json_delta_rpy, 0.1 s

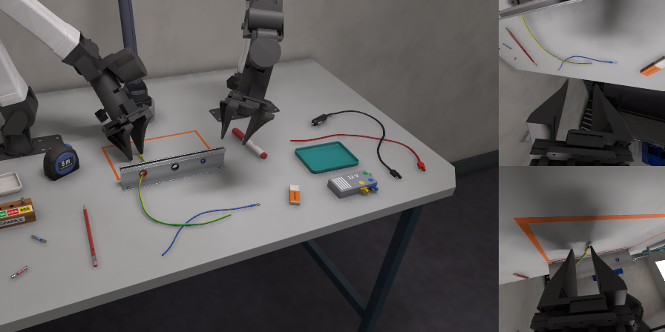R 181 -62 815, 57 32 -76, -38 92 10, 29. L 365 97 942, 35 -40 -85, 41 88 -24, 45. Camera 1165 -366 1533, -69 44 -58, 47 88 11

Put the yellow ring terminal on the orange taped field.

{"right": {"position": {"x": -1.2, "y": -4.3, "z": 1.5}, "rotation": {"roll": -1.1, "pitch": 0.3, "yaw": 0.1}, "grip": 0.50}}
